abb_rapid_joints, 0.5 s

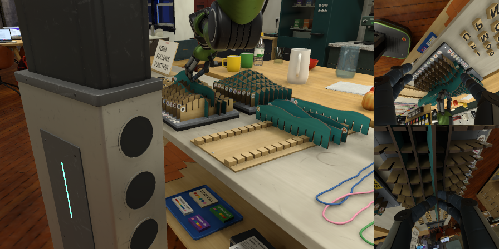R joints -48 23 72 -21 -61 -99, 500 265 139, 0 49 -87, -95 27 16, 0, tips 0 -7 144, 12 7 146, -12 8 146. L joints 68 -5 118 51 -88 147, 338 485 209, 30 -31 -90, 93 31 20, 94, tips 0 56 146, 12 -55 147, -12 -55 146. Torso joints 816. Base. Camera -376 -434 381, 72 60 -36, 64 -77 -1
T_ROB_R: MoveAbsJ [-48.2,23.3,72.4,-21.2,-61.3,-99.2], vmax, fine, tool0;
T_ROB_R: g_MoveTo 0.0;
T_ROB_R: Set_thumb [0.0,-7.1,144.4];
T_ROB_R: Set_index [11.5,7.5,145.6];
T_ROB_R: Set_middle [-11.5,7.7,145.9];
T_ROB_L: MoveAbsJ [68.3,-5.4,118.0,51.4,-87.8,146.7], vmax, fine, tool0;
T_ROB_L: g_MoveTo 94.2;
T_ROB_L: Set_thumb [0.0,56.2,145.6];
T_ROB_L: Set_index [11.5,-55.0,146.8];
T_ROB_L: Set_middle [-11.5,-55.2,146.3];
Set_torso [816.0];
Set_base [0.0,0.0,0.0];

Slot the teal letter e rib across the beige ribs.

T_ROB_R: MoveAbsJ [-48.3,23.4,68.7,-22.0,-58.0,-97.6], vmax, fine, tool0;
T_ROB_R: g_MoveTo 0.5;
T_ROB_R: Set_thumb [0.0,-8.2,144.4];
T_ROB_R: Set_index [11.5,8.5,145.7];
T_ROB_R: Set_middle [-11.5,8.7,145.9];
T_ROB_L: g_MoveTo 94.8;
T_ROB_L: Set_thumb [0.0,56.5,145.6];
T_ROB_L: Set_index [11.5,-55.2,146.7];
T_ROB_L: Set_middle [-11.5,-55.6,146.3];
